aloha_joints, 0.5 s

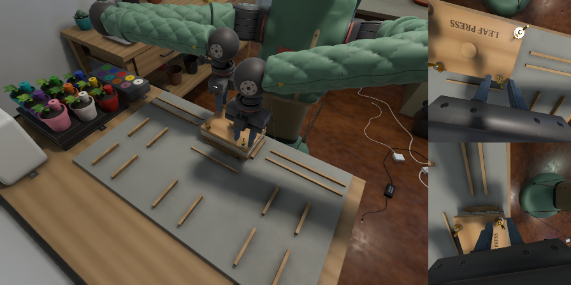R joints 101 56 -87 140 103 -93 -4, 490 -183 91, 0 0 -100, -100 2 0, 30. L joints 120 22 -111 115 112 -71 73, 615 -61 92, 0 0 -100, 20 98 0, 35. Torso joints 455. Camera 1068 39 598, -60 -26 -75, -39 92 0
[2.098, 0.383, -1.938, 2.005, 1.959, -1.247, 1.266, 0.32, 1.769, 0.982, -1.527, 2.445, 1.789, -1.623, -0.078, 0.27, 0.455]

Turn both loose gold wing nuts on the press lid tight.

[2.065, 0.395, -1.903, 2.006, 1.935, -1.275, 1.002, 0.00, 1.788, 0.984, -1.547, 2.443, 1.796, -1.612, 0.190, 0.00, 0.454]
